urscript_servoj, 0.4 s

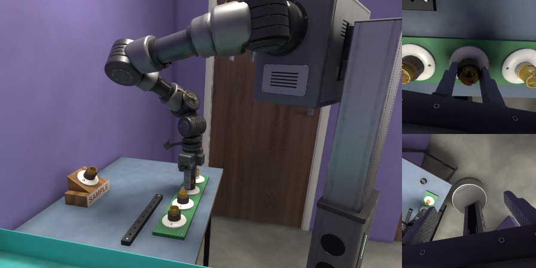R joints 150 25 -138 117 -52 40 -172, 453 -239 485, 0 0 -100, -26 -97 0, 110. L joints 77 23 -127 119 -56 -30 -160, 338 195 46, 0 0 -100, 35 -94 0, 36. Torso joints 860. Camera -242 795 453, 65 -72 -26, -74 -68 4
servoj([2.6219, 0.4335, -2.4040, 2.0393, -0.9134, 0.7038, -3.0082]) # right
rq_move(0) # right
servoj([1.3481, 0.4091, -2.2194, 2.0739, -0.9848, -0.5188, -2.7840]) # left
rq_move(171) # left
set_torso([0.860])

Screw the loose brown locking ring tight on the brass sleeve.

servoj([1.3516, 0.4083, -2.2218, 2.0758, -0.9834, -0.5170, -2.8256]) # left
rq_move(141) # left
